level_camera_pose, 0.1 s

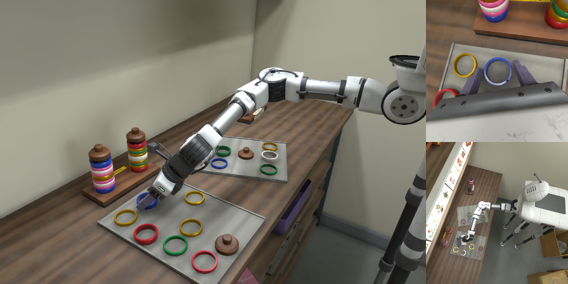R -172 559 706, -63 77 13, 19 -1 98, 69. Base. Camera 588, 1 47 88, 100 -3 0
R457640426437577513519499598069 B500500500

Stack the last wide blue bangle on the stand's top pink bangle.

R457640426437577513519499598054
